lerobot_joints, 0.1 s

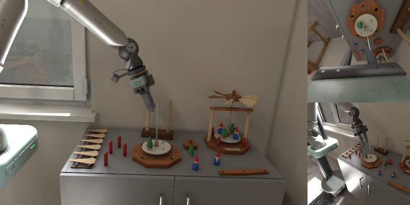R joints -41 21 -22 110 -8 30 35, 560 161 219, 41 -6 -91, 14 99 -1, 40. Torso joints 524. Camera 521 -693 492, 5 96 -29, 100 -4 5
{"j1.pos": -40.5, "j2.pos": 20.6, "j3.pos": -22.1, "j4.pos": 109.9, "j5.pos": -8.4, "j6.pos": 29.9, "j7.pos": 35.4, "grip.pos": 36, "t1.pos": 524.0}

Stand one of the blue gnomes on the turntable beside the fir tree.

{"j1.pos": -43.3, "j2.pos": 23.4, "j3.pos": -27.0, "j4.pos": 99.5, "j5.pos": -8.4, "j6.pos": 41.4, "j7.pos": 46.7, "grip.pos": 36, "t1.pos": 524.0}
